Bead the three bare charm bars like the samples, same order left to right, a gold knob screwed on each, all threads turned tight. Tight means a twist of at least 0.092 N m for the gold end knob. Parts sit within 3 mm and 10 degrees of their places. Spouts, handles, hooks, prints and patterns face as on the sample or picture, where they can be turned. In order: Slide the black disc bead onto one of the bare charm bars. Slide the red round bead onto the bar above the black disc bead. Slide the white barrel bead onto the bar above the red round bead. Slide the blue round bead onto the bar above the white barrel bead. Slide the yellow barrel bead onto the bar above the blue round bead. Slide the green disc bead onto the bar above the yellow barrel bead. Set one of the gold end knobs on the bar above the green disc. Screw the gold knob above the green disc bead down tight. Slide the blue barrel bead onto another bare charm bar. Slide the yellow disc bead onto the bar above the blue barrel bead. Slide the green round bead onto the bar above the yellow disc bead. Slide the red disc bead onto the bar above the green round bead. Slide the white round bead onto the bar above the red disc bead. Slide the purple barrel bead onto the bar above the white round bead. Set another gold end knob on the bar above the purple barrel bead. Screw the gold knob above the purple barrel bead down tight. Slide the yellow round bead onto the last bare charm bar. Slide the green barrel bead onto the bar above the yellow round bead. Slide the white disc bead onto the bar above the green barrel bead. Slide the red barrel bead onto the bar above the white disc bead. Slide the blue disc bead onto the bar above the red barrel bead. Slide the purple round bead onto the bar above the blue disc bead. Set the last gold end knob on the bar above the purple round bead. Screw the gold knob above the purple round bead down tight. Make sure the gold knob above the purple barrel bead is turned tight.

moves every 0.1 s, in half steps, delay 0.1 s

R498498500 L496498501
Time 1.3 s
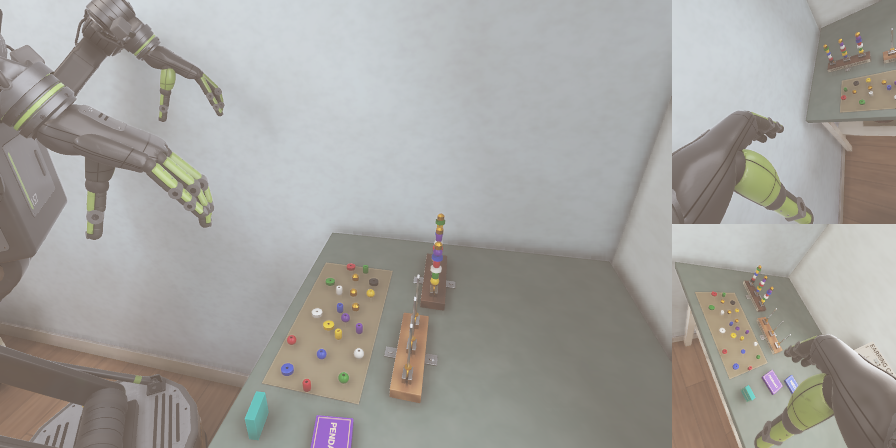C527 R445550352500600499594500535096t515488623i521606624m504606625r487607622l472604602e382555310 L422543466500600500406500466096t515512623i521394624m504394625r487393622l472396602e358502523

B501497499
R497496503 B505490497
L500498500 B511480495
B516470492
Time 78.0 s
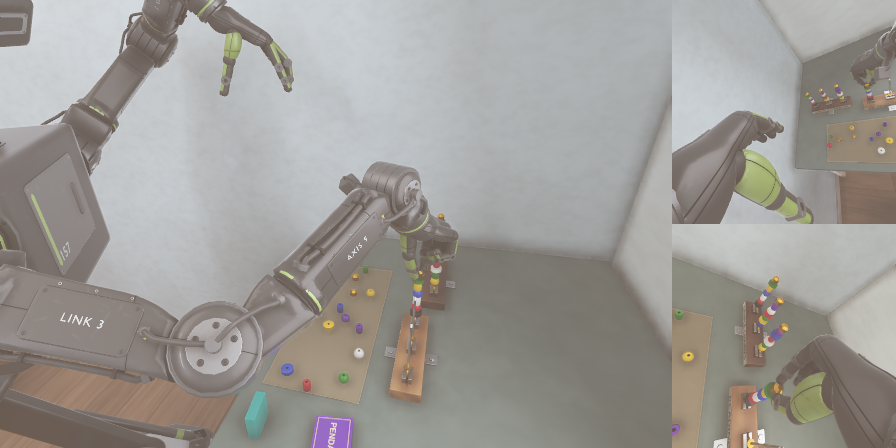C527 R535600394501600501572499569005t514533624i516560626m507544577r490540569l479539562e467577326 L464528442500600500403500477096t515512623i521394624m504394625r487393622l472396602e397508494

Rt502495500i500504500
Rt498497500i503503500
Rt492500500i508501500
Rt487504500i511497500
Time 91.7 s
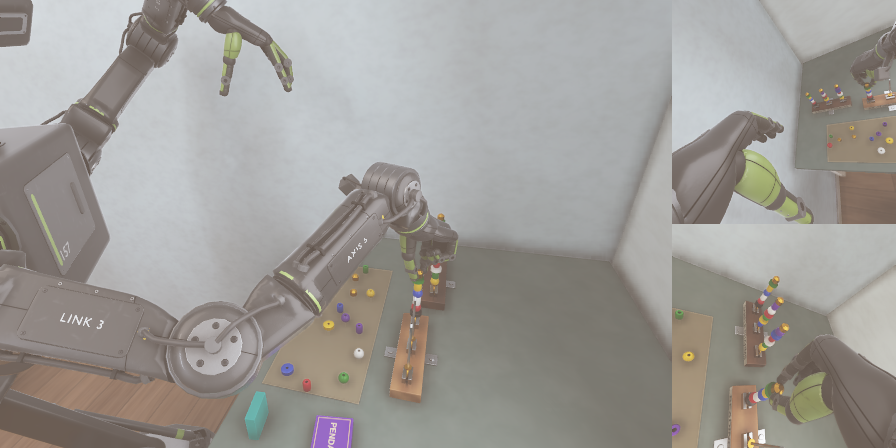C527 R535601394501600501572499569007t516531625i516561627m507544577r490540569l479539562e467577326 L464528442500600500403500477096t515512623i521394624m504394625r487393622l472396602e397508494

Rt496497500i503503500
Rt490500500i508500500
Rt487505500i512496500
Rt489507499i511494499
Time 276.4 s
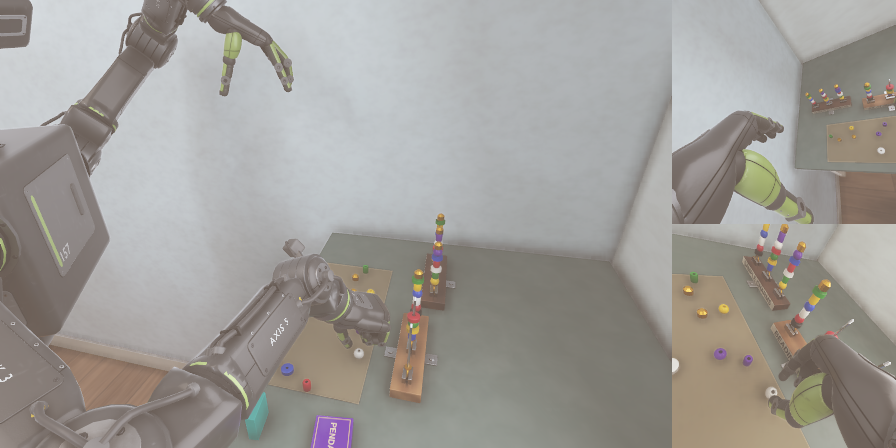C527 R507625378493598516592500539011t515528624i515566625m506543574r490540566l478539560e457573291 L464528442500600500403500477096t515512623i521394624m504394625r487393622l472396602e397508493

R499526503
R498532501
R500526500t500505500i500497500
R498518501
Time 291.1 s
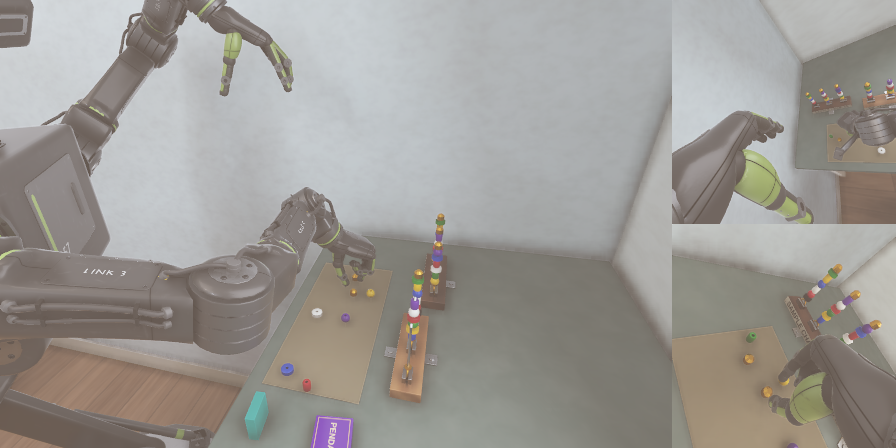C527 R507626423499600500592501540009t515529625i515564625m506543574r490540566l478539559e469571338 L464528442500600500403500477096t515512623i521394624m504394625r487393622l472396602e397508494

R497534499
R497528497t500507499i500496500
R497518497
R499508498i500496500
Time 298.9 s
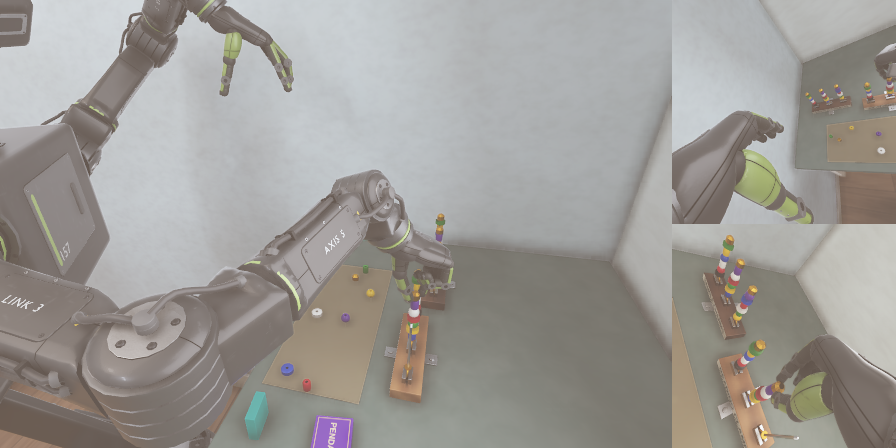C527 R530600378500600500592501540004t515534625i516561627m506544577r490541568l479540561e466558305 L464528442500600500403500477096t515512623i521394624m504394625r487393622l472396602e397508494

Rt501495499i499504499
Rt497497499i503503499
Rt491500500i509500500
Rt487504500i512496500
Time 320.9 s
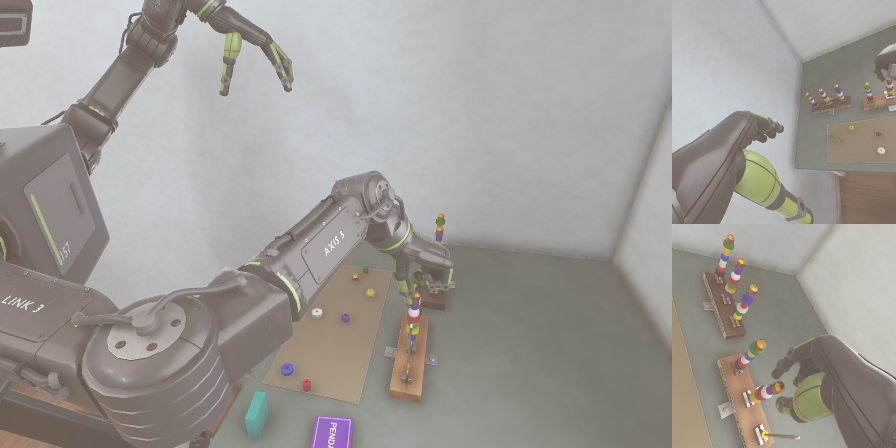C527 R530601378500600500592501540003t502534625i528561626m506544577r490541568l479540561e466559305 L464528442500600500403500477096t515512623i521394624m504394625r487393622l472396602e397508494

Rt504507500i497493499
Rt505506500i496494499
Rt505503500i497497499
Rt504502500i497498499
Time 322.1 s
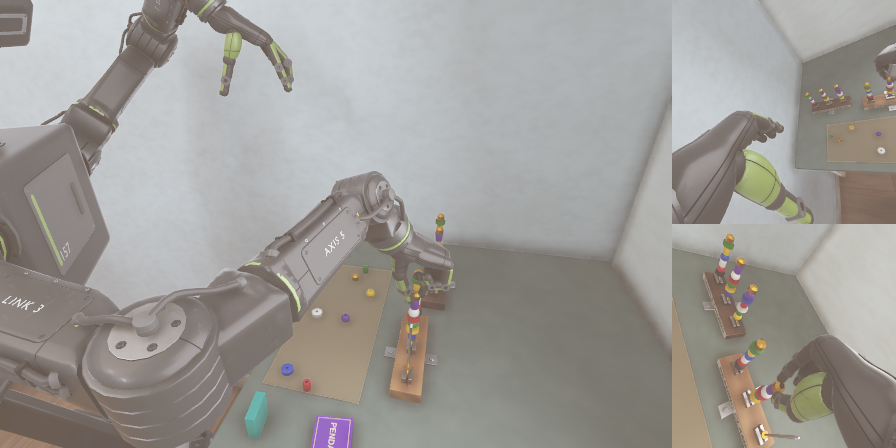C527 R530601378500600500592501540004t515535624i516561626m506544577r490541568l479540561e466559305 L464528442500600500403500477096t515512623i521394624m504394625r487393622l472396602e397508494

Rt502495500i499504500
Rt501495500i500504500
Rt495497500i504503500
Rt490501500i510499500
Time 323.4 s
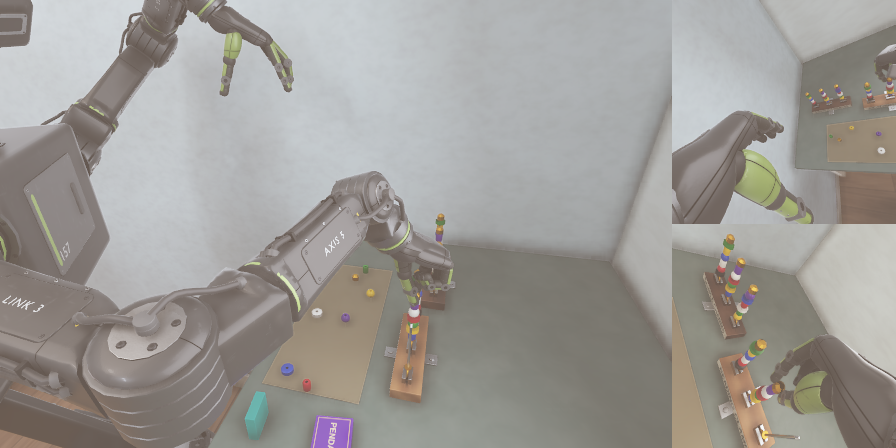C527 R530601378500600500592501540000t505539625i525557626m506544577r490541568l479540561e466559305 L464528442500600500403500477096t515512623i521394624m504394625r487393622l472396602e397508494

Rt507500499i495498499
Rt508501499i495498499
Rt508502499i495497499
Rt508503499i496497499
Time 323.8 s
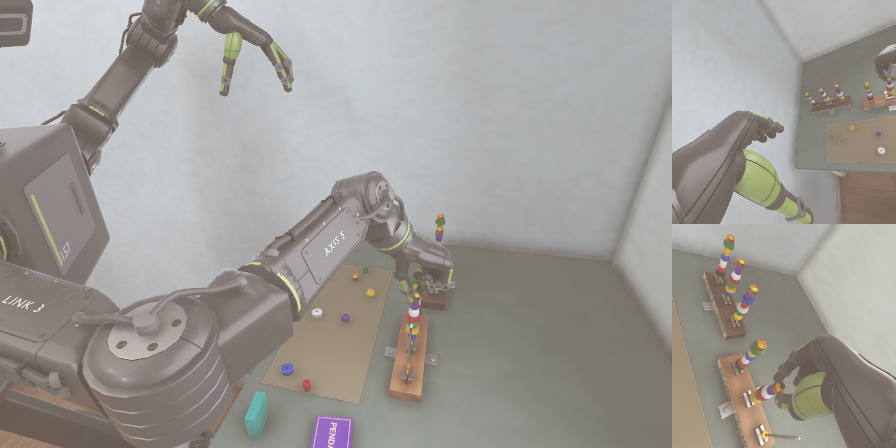C527 R530601378500600500592501540002t510535624i520560626m506544577r490541568l479540561e466559305 L464528442500600500403500477096t515512623i521394624m504394625r487393622l472396602e397508494

hold
Rt504499500i498500500
Rt503496500i499503500
Rt502495500i499504500
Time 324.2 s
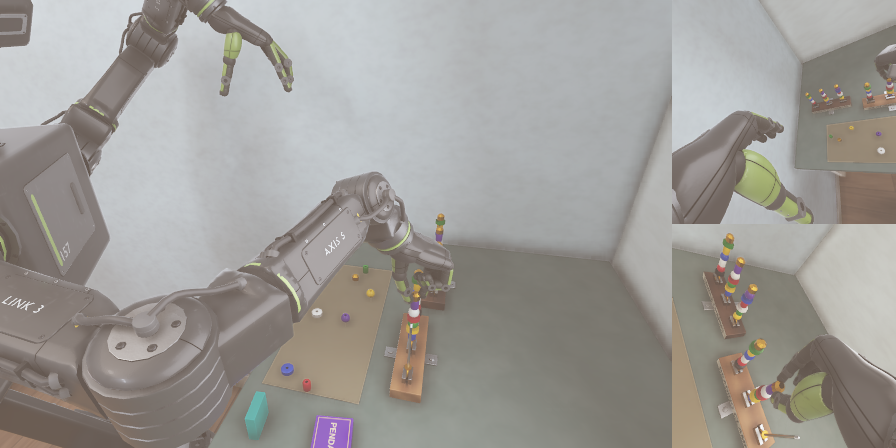C527 R530601378500600500592501540005t515533624i515562626m506544577r490541568l479540561e466559305 L464528441500600500403500477096t515512623i521394624m504394625r487393622l472396602e397508494

R498498501t498496500i502503500
Rt491499500i507501500
Rt487504500i511497500
Rt488507500i512494500
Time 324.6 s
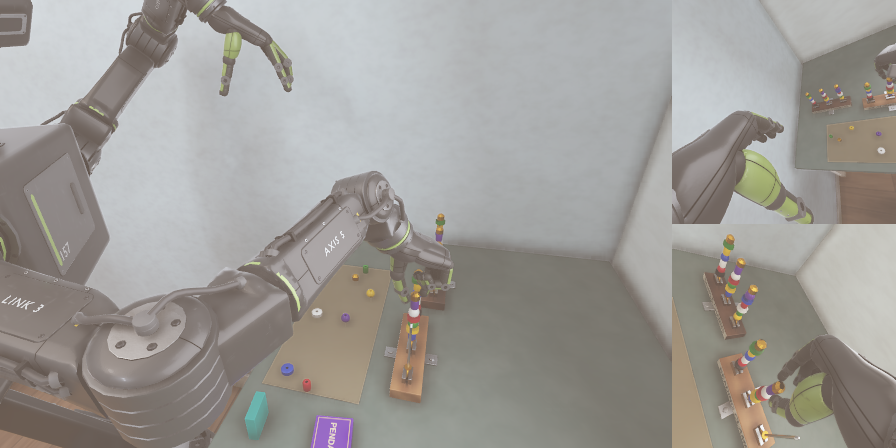C527 R530601378500600500592500540010t511530624i520565626m506544577r490541568l479540561e466559305 L464528442500600500403500477096t515512623i521394624m504394625r487393622l472396602e397508494

Rt494507500i506494499
Rt500507500i500494499
Rt504507500i496494499
Rt505506499i496494499
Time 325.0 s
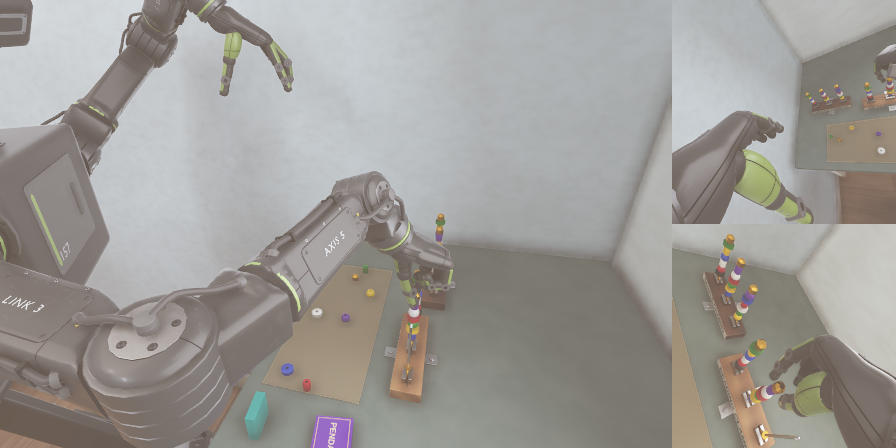C527 R530601378500600500592501540000t503538625i527558626m506544577r490541568l479540561e466559305 L464528442500600500403500477096t515512623i521394624m504394625r487393622l472396602e397508494

Rt504502499i497497499
Rt505501499
Rt506501500i497498499
Rt507501500i496499499
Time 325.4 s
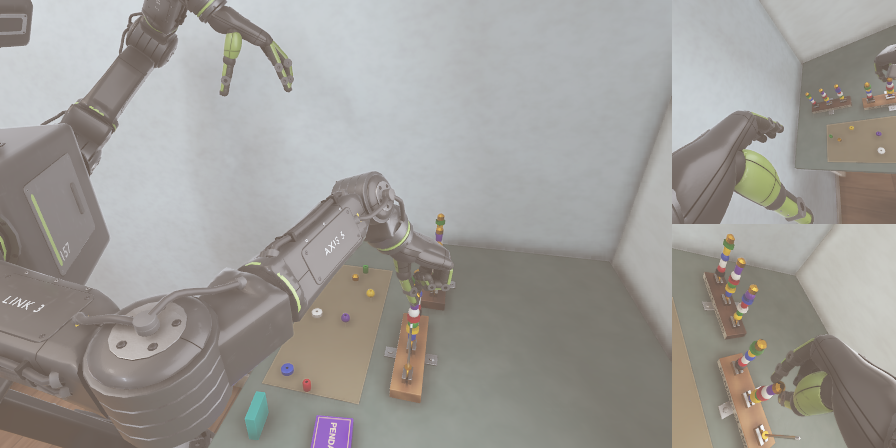C527 R530601378499600500592501540000t505538624i525557626m506544577r490541568l479540561e466559305 L464528442500600500403500477096t515512623i521394624m504394625r487393622l472396602e397508494

Rt508501499i495499499
Rt509501499i495498499
Rt508502499i495497499
Rt507503499
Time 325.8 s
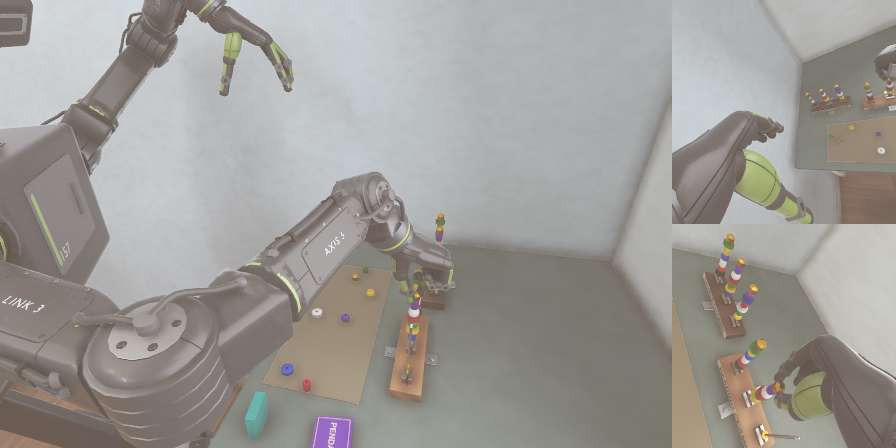C527 R530601378500600500592501540003t511535624i519561626m506544577r490541568l479540561e466559305 L464528442500600500403500477096t515512623i521394624m504394625r487393622l472396602e397508494

Ri498496499
Rt503498500i499502500
Rt502495500i499505500
Rt500495500i500504500
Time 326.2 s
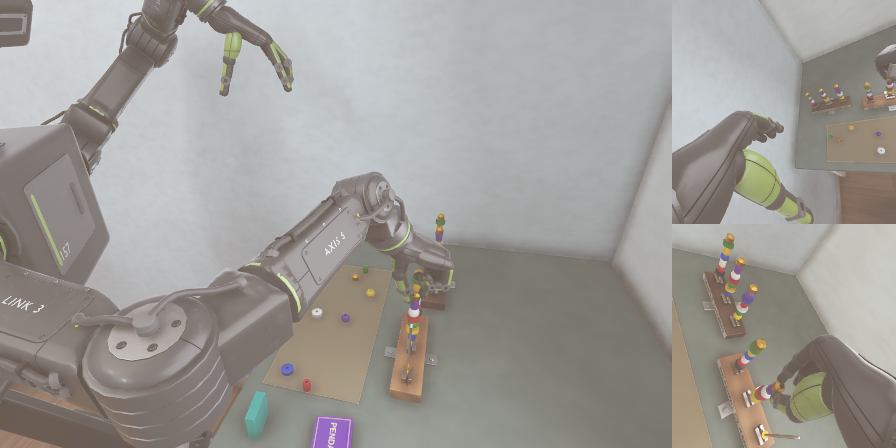C527 R530601378500600500592501540006t516533624i515562626m506544577r490541568l479540561e466559305 L464528442500600500403500477096t515512623i521394624m504394625r487393622l472396602e397508494

Rt494498500i505502500
Rt489502500i510498500
Rt487506500i512495500
Rt491507500i508494500
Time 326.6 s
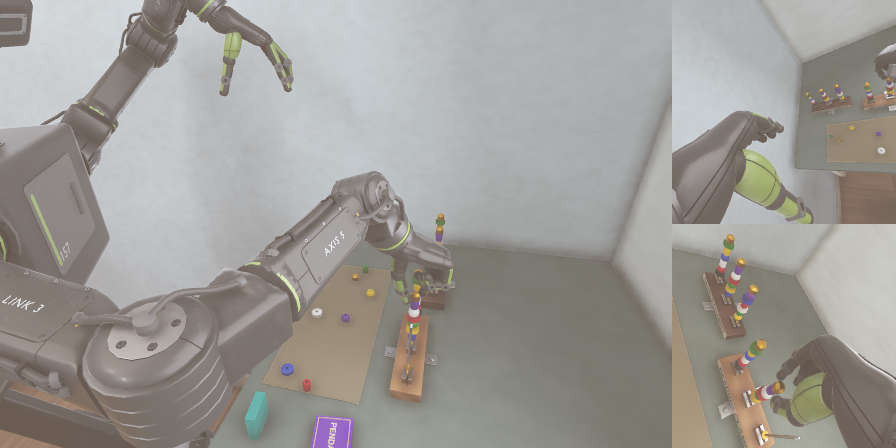C527 R530601378500600500592500540009t508531625i523564626m506544577r490541568l479540561e466559305 L464528442500600500403500477096t515512623i521394624m504394625r487393622l472396602e397508494

Rt498507499i503494499
Rt503507500i498494499
Rt505506500i496494499
Rt505503500
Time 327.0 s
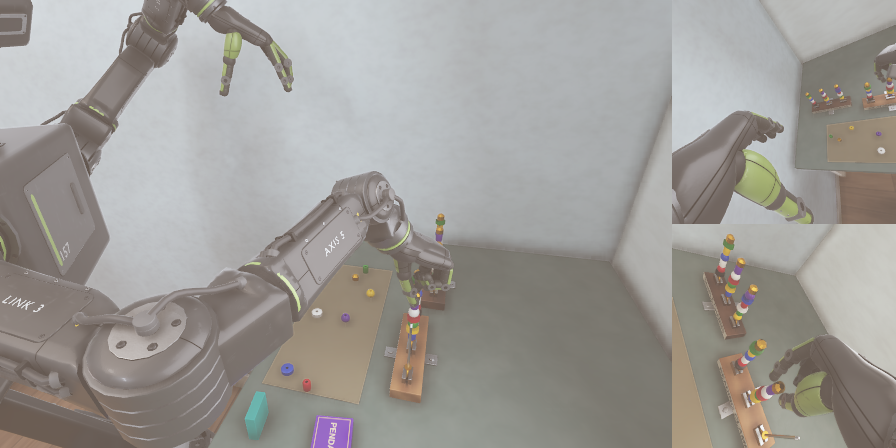C527 R530601378500600500592501540000t504539624i527557626m506544577r490541568l479540561e466559305 L464528442500600500403500477096t515512623i521394624m504394625r487393622l472396602e397508494

Ri497498499
Rt505501499i497498499
Rt506501499i496499499
Rt507501499i495499499
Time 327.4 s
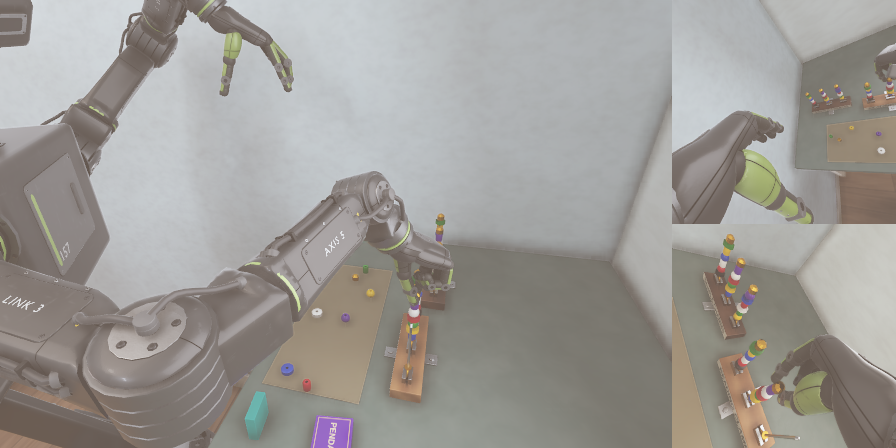C527 R530601378500600500592501540000t506538624i524558626m506544577r490541568l479540561e466559305 L464528442500600500403500477096t515512623i521394624m504394625r487393622l472396602e397508494

Rt508501499i495498499
Rt508502499i495497499
Rt508503499i496496499
Rt507504499
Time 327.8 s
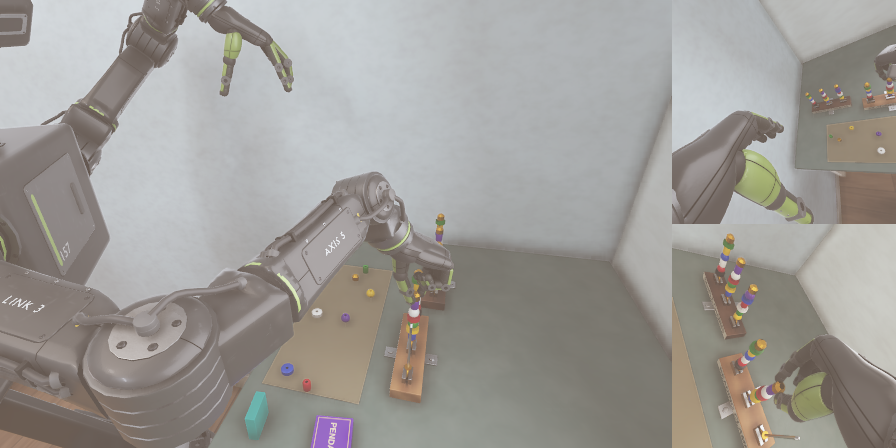C527 R531601378500600500592501540003t511535624i517561626m506544577r490541568l479540561e466559305 L464528442500600500403500477096t515512623i521394624m504394625r487393622l472396602e397508494

Rt504499500i498501499
Rt503496500i499504500
Rt502495500i500505500
Rt497497500i503503500
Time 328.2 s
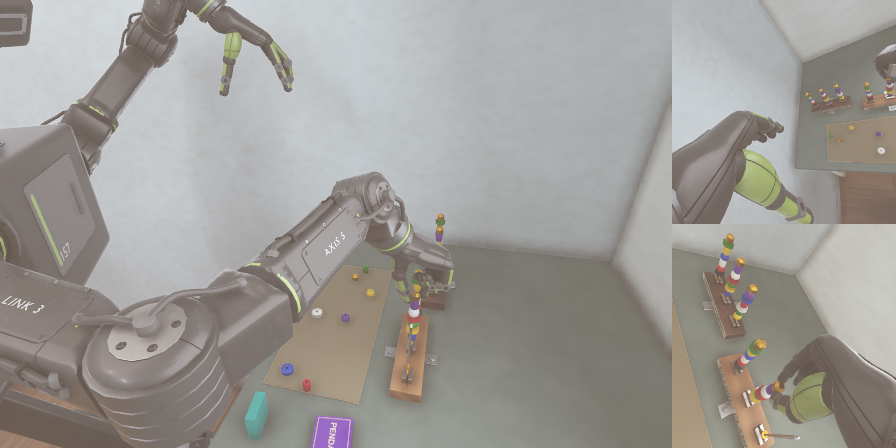C527 R530601378500600500592501540007t516532624i515563626m506544577r490541568l479540561e466559305 L464528442500600500403500477096t515512623i521394624m504394625r487393622l472396602e397508494

Rt491500500i509500500
Rt487504500i512496500
Rt488506500i510494500
Rt495507500i505494500
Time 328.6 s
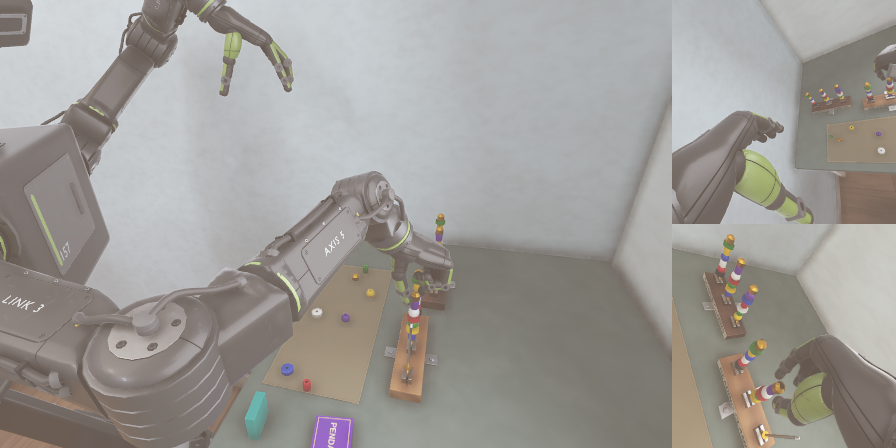C527 R530601378500600500592501540007t505532624i526563626m506544577r490541568l479540561e466559305 L464528442500600500403500477096t515512623i521394624m504394625r487393622l472396602e397508494

Rt501507500i499494499
Rt505507500i496493499
Rt506504500i496495499
Ri497497499
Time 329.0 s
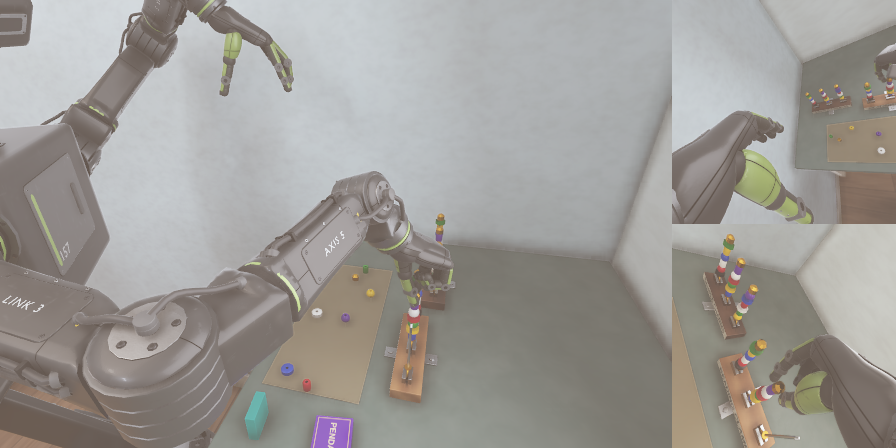C527 R530601378500600500592501540000t504539625i526556626m506544577r490541568l479540561e466559305 L464528442500600500403500477096t515512623i521394624m504394625r487393622l472396602e397508494

Rt505501499i497498499
Rt506501499i497498499
Rt507501499i496499499
R497498499t508501499i495498498
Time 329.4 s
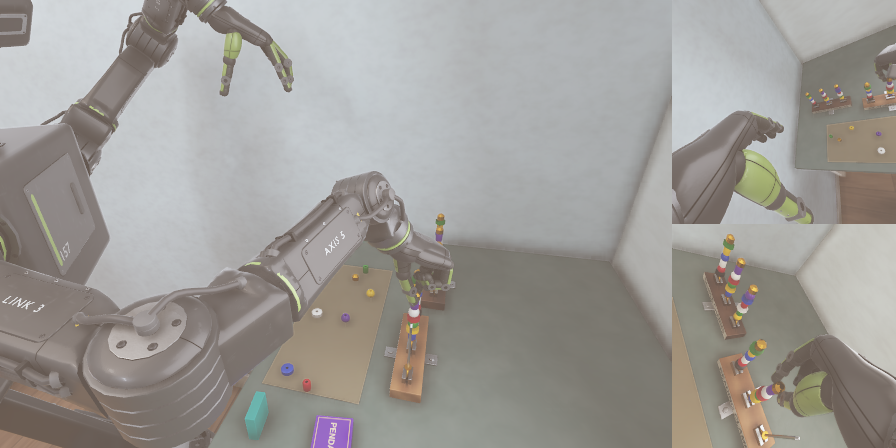C527 R530601378500600500592500540000t507537624i524558626m506544577r490541568l479540561e466559305 L464528442500600500403500477096t515512623i521394624m504394625r487393622l472396602e397508494

Rt508502499i495498498
Rt508503499i495497499
hold
Rt504499500i498500500
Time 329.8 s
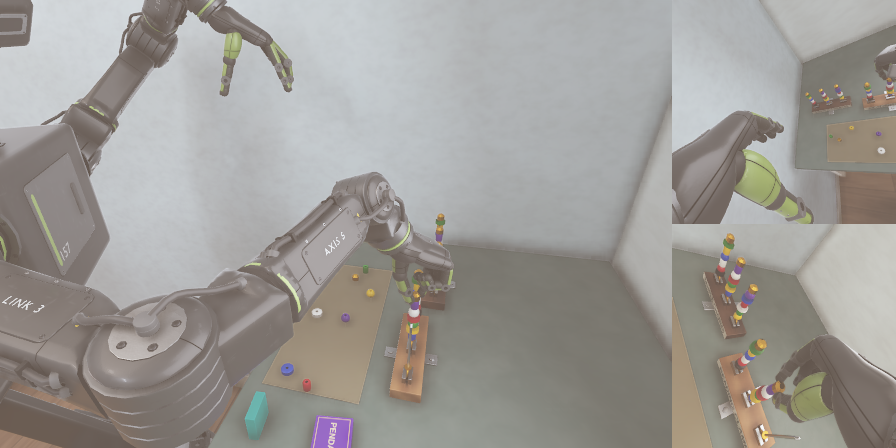C527 R530601378500600500592501540003t513534624i517561626m506544577r490541568l479540561e466559305 L464528442500600500403500477096t515512623i521394624m504394625r487393622l472396602e397508494

Rt503497500i499503500
Rt502495500i499504500
Rt499496500i501503500
Rt492499500i506501500
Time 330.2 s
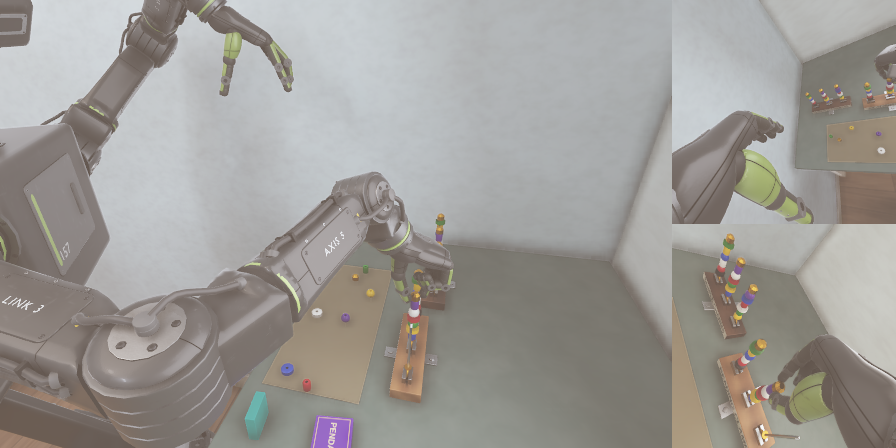C527 R530601378500600500592501540009t517531624i515564626m506544577r490541568l479540561e466559305 L464528442500600500403500477096t515512623i521394624m504394625r487393622l472396602e397508494

Rt488503500i511498500
Rt487506500i512495500
Rt492507500i507494500
Rt499507499i501494499
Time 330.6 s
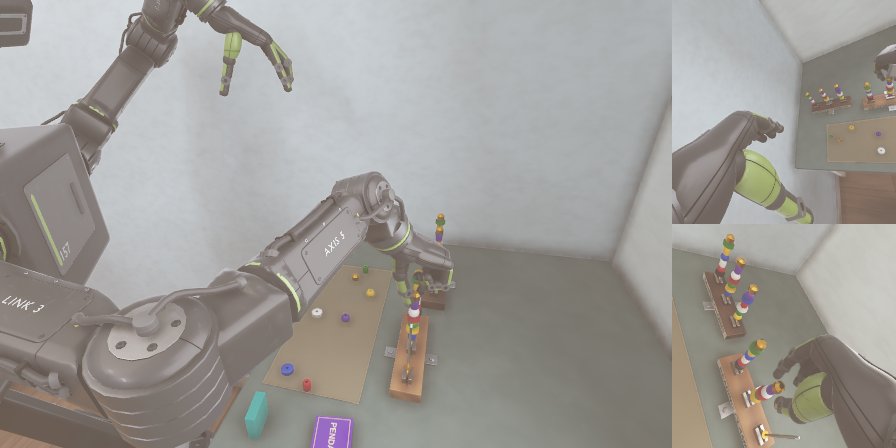C527 R530601378500600500592501540005t503533625i528562626m506544577r490541568l479540561e466559305 L464528442500600500403500477096t515512623i521394624m504394625r487393622l472396602e397508494

Rt504507499i497493499
Rt506506500i496494499
Rt505502500i497497499
Ri497498499
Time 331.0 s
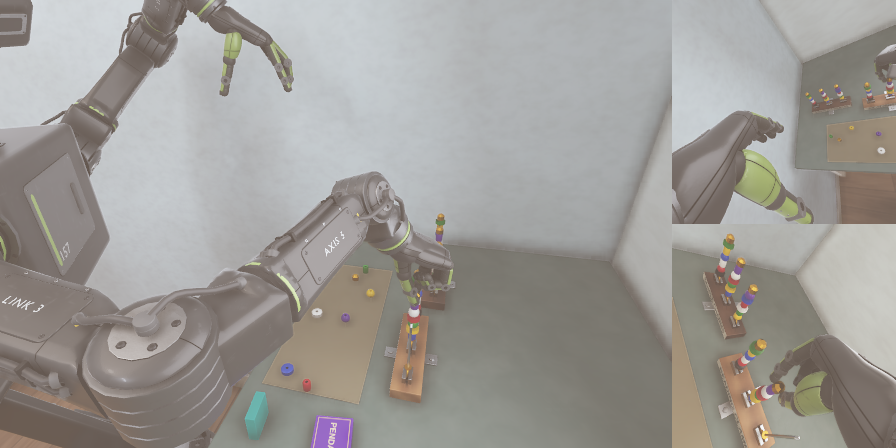C527 R530601378500600500592500540000t505539624i526557626m506544577r490541568l479540561e466559305 L464528442500600500403500477096t515512623i521394624m504394625r487393622l472396602e397508494

Rt505501500i497498499
Rt506501499i496498499
Rt507501499i495498499
Rt509501499i495498499
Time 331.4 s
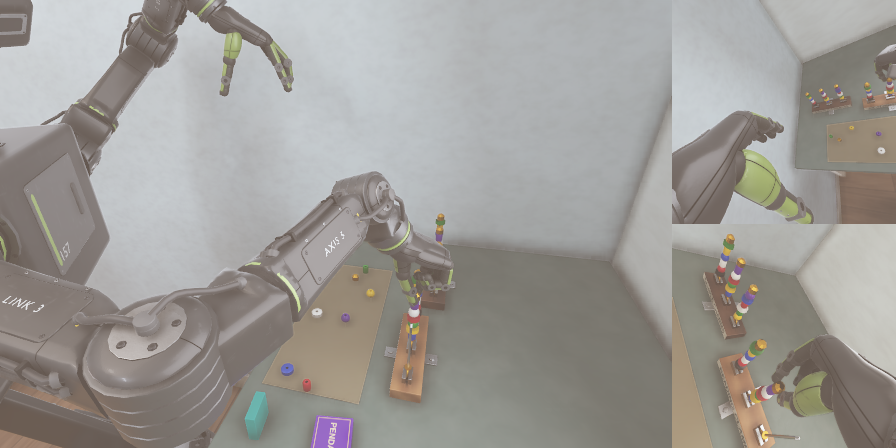C527 R530601378500600500592501540000t507537624i523559626m506544577r490541568l479540561e466559305 L464528442500600500403500477096t515512623i521394624m504394625r487393622l472396602e397508494

Rt508502499i495497498
Rt508503499i496496499
hold
Rt504498500i499501500
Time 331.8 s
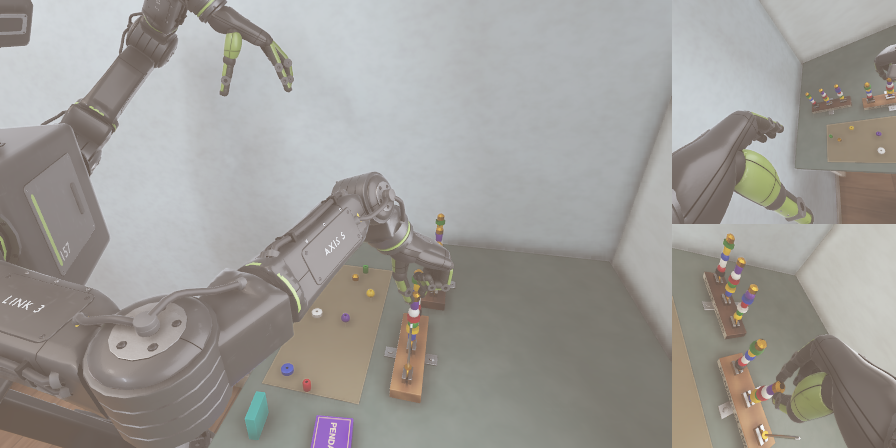C527 R530601378499600500592501540004t514534624i516561626m506544577r490541568l479540561e466559305 L464528442500600500403500477096t515512623i521394624m504394625r487393622l472396602e397508494

Rt502495500i499504500
Ri500504499
Rt495497500i504503500
Rt490501500i509500500
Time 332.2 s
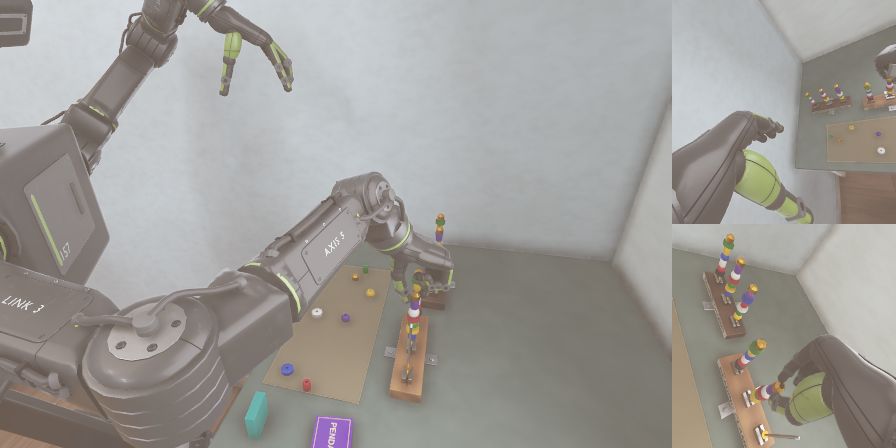C527 R530601378500600500592501540010t516530624i516564626m506544577r490541568l479540561e466559305 L464528442500600500403500477096t515512623i521394624m504394625r487393622l472396602e397508494

Rt487505500i512496500
Rt490507500i509493500
Rt496507500i503493500
Rt502507499i498494499
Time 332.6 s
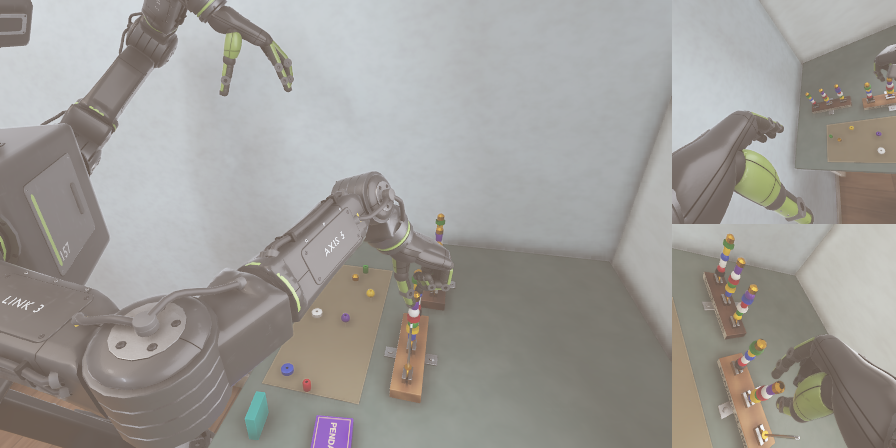C527 R530601378500600500592501540003t502535625i528560626m506544577r490541568l479540561e466559305 L464528442500600500403500477096t515512623i521394624m504394625r487393622l472396602e397508494

Rt505506500i496494499
Rt505504500
Rt504502500i497497499
Rt505501500i497498499
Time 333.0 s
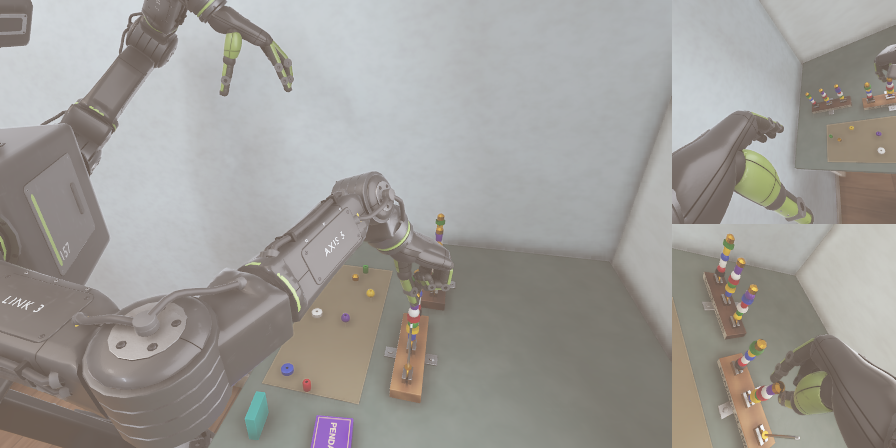C527 R530601378500600500592500540000t505539625i526557626m506544577r490541568l479540561e466559305 L464528442500600500403500477096t515512623i521394624m504394625r487393622l472396602e397508494

Rt506501499i497498498
Rt507500499i496498499
Rt508501499i495498499
Rt509502499i495498499
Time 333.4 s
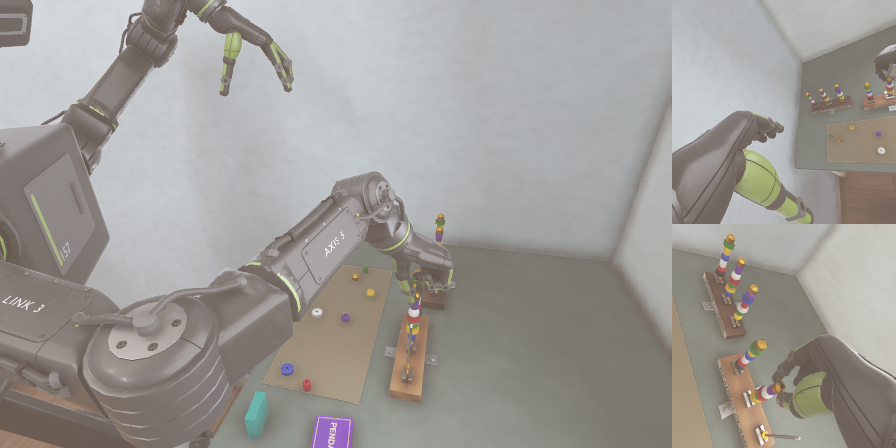C527 R530601378499600500592501540000t508536624i522559626m506544577r490541568l479540561e466559305 L464528442500600500403500477096t515512623i521394624m504394625r487393622l472396602e397508494

Rt508503499i495497498
Rt507504499i497496499
Rt505499500i498500500
Rt504496500i499503500
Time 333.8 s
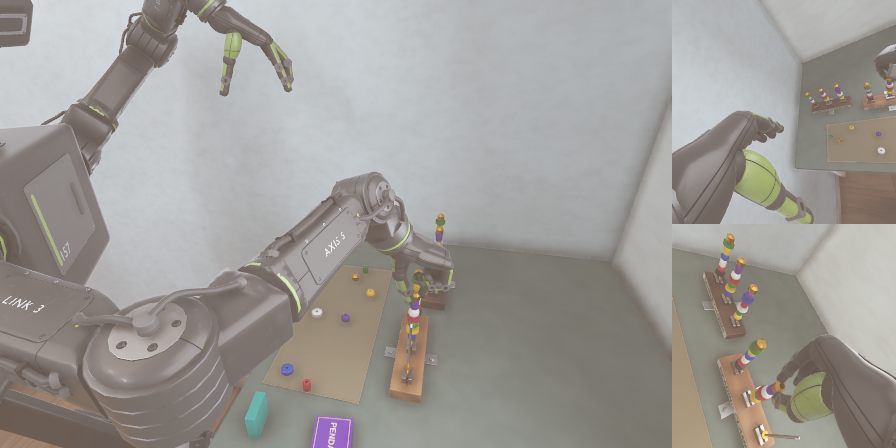C527 R531601378500600500592501540004t514534624i516561626m506544577r490541568l479540561e466559305 L464528442500600500403500477096t515512623i521394624m504394625r487393622l472396602e397508494

Rt502495500i499504500
Rt497496500i502503500
Rt491499500i507501500
Rt487504500i511497500
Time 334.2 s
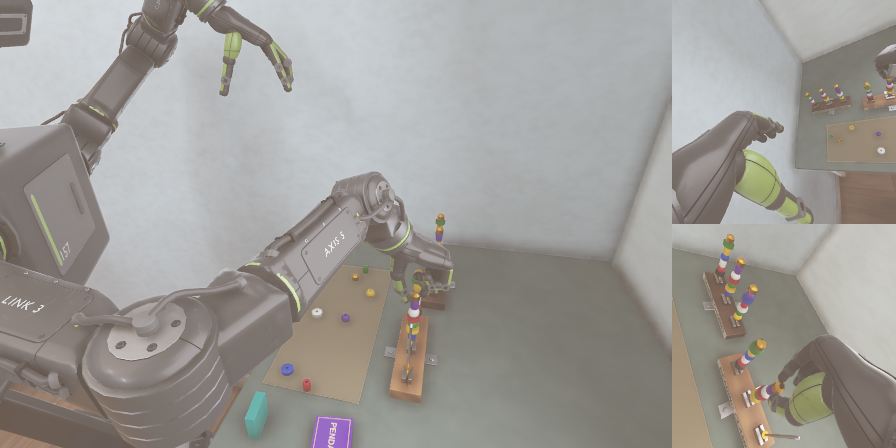C527 R530601378500600500592500540010t515530624i516565626m506544577r490541568l479540561e466559305 L464528442500600500403500477096t515512623i521394624m504394625r487393622l472396602e397508494

Rt488507500i511494500
Rt494507500i506494500
Rt500507500i500494499
Rt505507500i497494499
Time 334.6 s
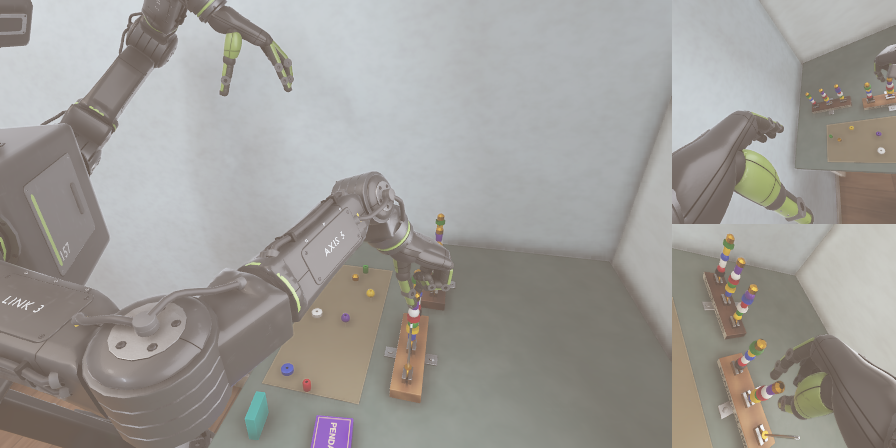C527 R530601378500600500592501540001t502536625i528559626m506544577r490541568l479540561e466559305 L464528442500600500403500477096t515512623i521394624m504394625r487393622l472396602e397508494

Rt505506499i496494499
Rt504502499i497497499
Rt504501499
Rt506501500i497498499
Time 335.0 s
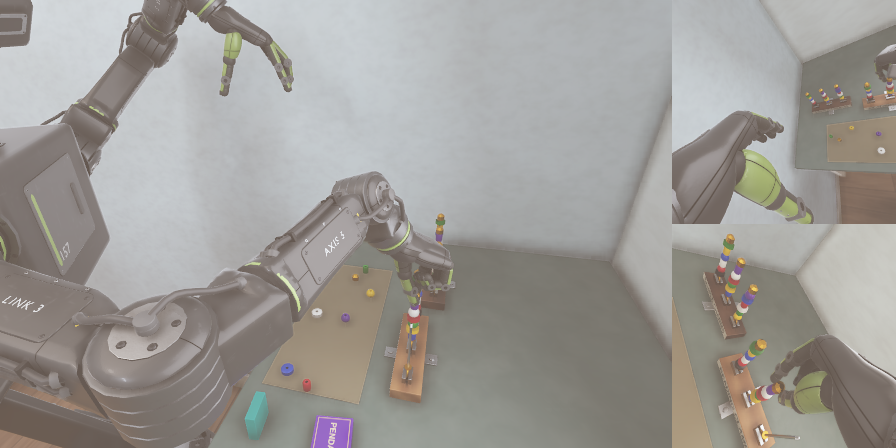C527 R530601378500600500592500540000t505539624i525557626m506544577r490541568l479540561e466559305 L464528442500600500403500477096t515512623i521394624m504394625r487393622l472396602e397508494

R497498499t507500500i496499499
Rt508500500i495499499
Rt509501499i495498498
Rt508502499i495497499
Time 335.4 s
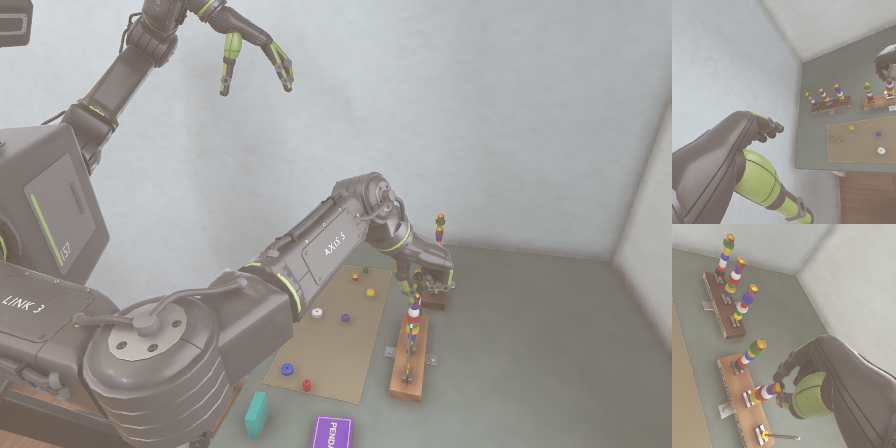C527 R530601378500600500592501540001t509536624i521560626m506544577r490541568l479540561e466559305 L464528442500600500403500477096t515512623i521394624m504394625r487393622l472396602e397508494

Rt507503499
Rt506504499
Rt503502499i499497499
Rt502497500i499502500
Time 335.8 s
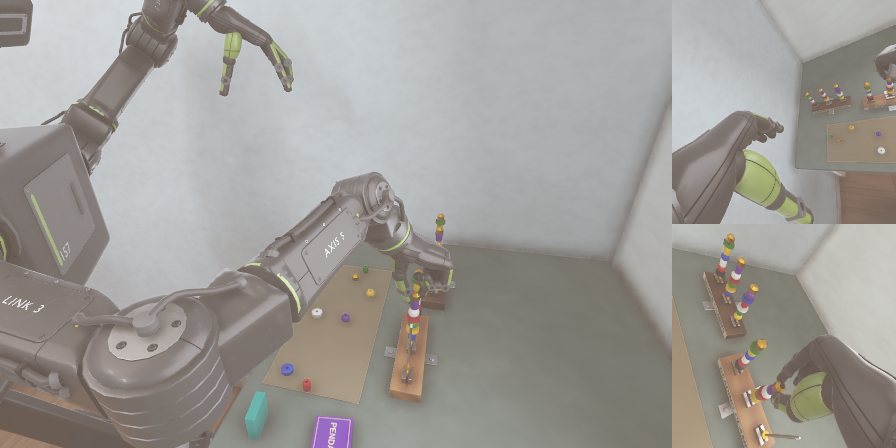C527 R530601378500600500592501540004t515534624i516562626m506544577r490541568l479540561e466559305 L464528442500600500403500477096t515512623i521394624m504394625r487393622l472396602e397508494

Rt502495500i499504500
Rt501496500
hold
Rt499499500
